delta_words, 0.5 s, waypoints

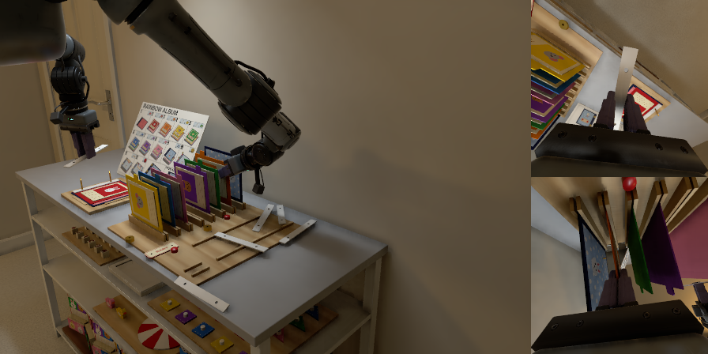R -129 421 1208, -63 50 59, -68 1 -73, 6. L -514 342 1167, 4 99 10, -94 0 33, 19. Base. Camera 555, 0 34 94, 100 1 0

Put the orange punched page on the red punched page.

R left 3 up 178 near 23 tipnear 1 cw 4 tipleft 6 close 6 L right 0 close 5 B500500500
